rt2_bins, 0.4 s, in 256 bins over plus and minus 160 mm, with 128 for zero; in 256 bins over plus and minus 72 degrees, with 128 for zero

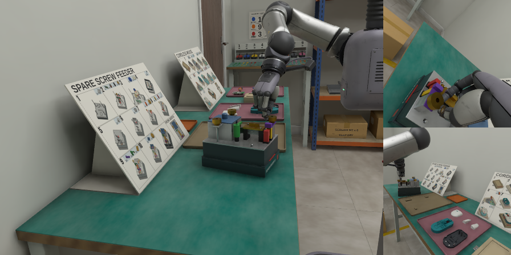R 334 177 133, 0 -1 -100, 41 91 -1, 0, tips 7 35 102, 14 52 103, 5 38 53, -8 35 48. Base. Camera 299 1001 369, 27 -91 -30, -96 -27 -6

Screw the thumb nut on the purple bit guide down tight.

0 128 128 128 128 128 50 255 128 128 128 128 127 128 128 128 128 127 129 127 128 128 128
